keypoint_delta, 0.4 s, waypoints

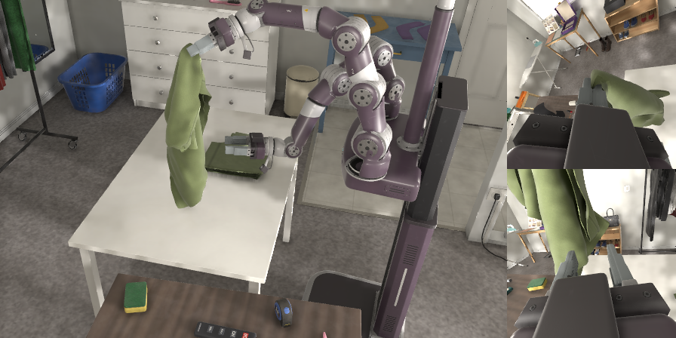R -53 965 1460, -100 -6 -7, -7 0 100, 50. L -154 592 1374, -85 43 -30, 9 68 73, 4. Base. Camera 1264, 2 59 81, 100 -3 0

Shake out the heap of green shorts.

R460497488493492537507491513 L500500500499496497500502503
